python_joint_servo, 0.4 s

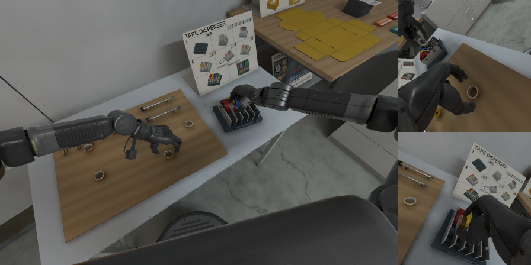R joints 61 64 -87 104 34 -30 63, 509 -267 132, 17 20 -97, 97 13 20, 19, tips 14 24 124, 15 70 125, 6 46 63, -10 43 56, -22 42 51. L joints 71 32 -104 89 100 -35 -45, 407 34 58, 0 0 -100, 1 100 0, 58, tips 15 -10 124, 23 -83 126, 7 -83 125, -10 -40 66, -21 -39 59. Torso joints 349. Base. Head -13 56. Camera 65 -17 678, 53 -12 -84, -22 -97 0
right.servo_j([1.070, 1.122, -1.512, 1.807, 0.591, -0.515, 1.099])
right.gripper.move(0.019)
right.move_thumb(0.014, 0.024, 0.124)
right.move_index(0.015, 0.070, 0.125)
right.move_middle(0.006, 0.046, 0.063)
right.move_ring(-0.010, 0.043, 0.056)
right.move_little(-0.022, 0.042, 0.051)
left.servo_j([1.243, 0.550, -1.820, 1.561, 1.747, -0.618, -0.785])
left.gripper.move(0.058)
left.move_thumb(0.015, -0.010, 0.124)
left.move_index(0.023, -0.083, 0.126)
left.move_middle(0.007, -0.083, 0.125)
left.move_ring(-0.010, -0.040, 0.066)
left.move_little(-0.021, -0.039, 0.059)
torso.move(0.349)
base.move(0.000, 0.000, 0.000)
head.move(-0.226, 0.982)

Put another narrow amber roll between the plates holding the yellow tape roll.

right.servo_j([0.982, 1.088, -1.478, 1.759, 0.467, -0.486, 1.167])
right.gripper.move(0.004)
right.move_thumb(0.016, 0.038, 0.121)
right.move_index(0.017, 0.055, 0.121)
left.servo_j([1.243, 0.551, -1.819, 1.562, 1.745, -0.617, -0.784])
head.move(-0.225, 0.982)
